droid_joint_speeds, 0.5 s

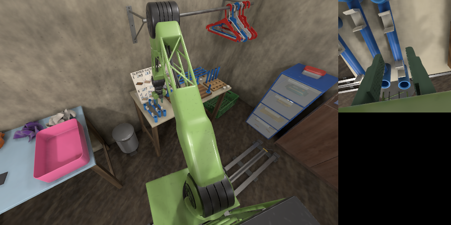R joints 1 52 110 1 19 -16, 820 -18 79, 0 1 -100, 23 -97 -1, 38. Torso joints 711. Base. Camera 13 169 890, 62 -22 -75, -33 -95 0

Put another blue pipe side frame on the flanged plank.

[0.00, 0.15, -0.02, -0.03, -0.13, 0.04, 0.64, 0.001, 0.000, 0.000, 0.000]
